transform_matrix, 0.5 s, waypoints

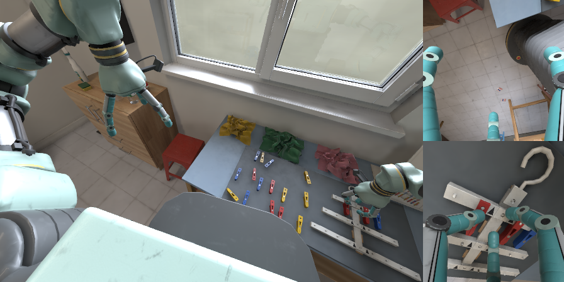R 447 -520 40, -3 -15 -99, -21 -97 15, 36, tips 0 -22 144, 24 14 147, -24 14 146. L 338 302 418, 0 0 -100, 0 -100 0, 142, tips 0 82 147, 71 -41 147, -71 -41 147. Base. Camera 95 26 680, 62 18 -76, 28 -96 0
right matrix: 0.977 -0.214 -0.027 0.447 -0.215 -0.965 -0.147 -0.520 0.005 0.150 -0.989 0.040; gripper: 0.036; thumb: 0.000 -0.022 0.144; index: 0.024 0.014 0.147; middle: -0.024 0.014 0.146
left matrix: 1.000 0.000 0.000 0.338 0.000 -1.000 -0.004 0.302 0.000 0.004 -1.000 0.418; gripper: 0.142; thumb: 0.000 0.082 0.147; index: 0.071 -0.041 0.147; middle: -0.071 -0.041 0.147
base: 0.000 0.000 0.000

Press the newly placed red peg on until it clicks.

right matrix: 0.976 -0.215 -0.036 0.442 -0.218 -0.966 -0.137 -0.470 -0.005 0.142 -0.990 0.062; gripper: 0.027; thumb: 0.000 -0.026 0.147; index: 0.022 0.013 0.147; middle: -0.022 0.013 0.147
left matrix: 1.000 0.000 -0.002 0.340 0.000 -1.000 0.000 0.297 -0.002 0.000 -1.000 0.419
